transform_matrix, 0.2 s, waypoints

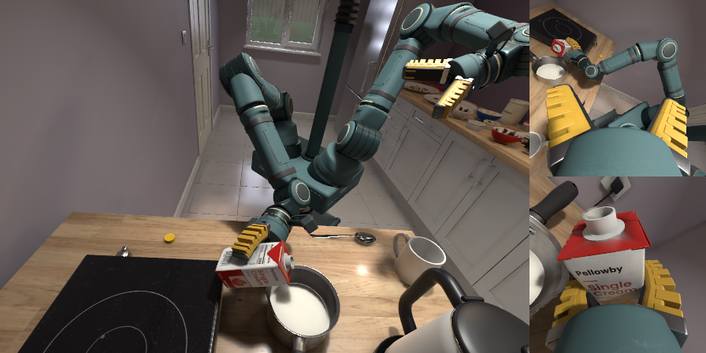R 614 254 129, 95 29 -15, 26 -39 88, 52. L 239 315 409, 61 -65 -45, -56 -76 33, 87. Camera 807 422 511, -63 -52 -58, -69 72 10
right matrix: -0.200 0.257 0.946 0.614 0.873 -0.391 0.291 0.254 0.444 0.884 -0.146 0.129; gripper: 0.052
left matrix: 0.558 -0.559 0.613 0.239 -0.052 -0.761 -0.646 0.315 0.828 0.329 -0.454 0.409; gripper: 0.087

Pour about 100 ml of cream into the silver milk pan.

right matrix: -0.199 0.256 0.946 0.614 0.874 -0.390 0.289 0.254 0.443 0.885 -0.146 0.130; gripper: 0.043
